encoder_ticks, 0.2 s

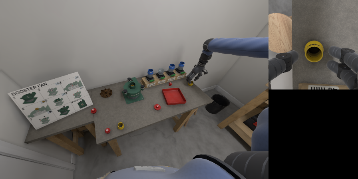R joints 102 59 -126 70 -68 14 1, 798 -718 863, 0 0 -100, -20 98 0, 56, tips 0 -40 176, 15 39 178, -15 39 178. Torso joints 721. Base. Camera 136 -22 1537, 68 -10 -73, -16 -99 -1
3208,2715,618,2842,1279,2209,2056,56,0,-40,176,15,39,178,-15,39,178,721,0,0,2048

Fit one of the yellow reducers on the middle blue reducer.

3194,2715,621,2840,1290,2206,2057,49,0,-36,176,15,35,178,-15,34,178,721,0,0,2048
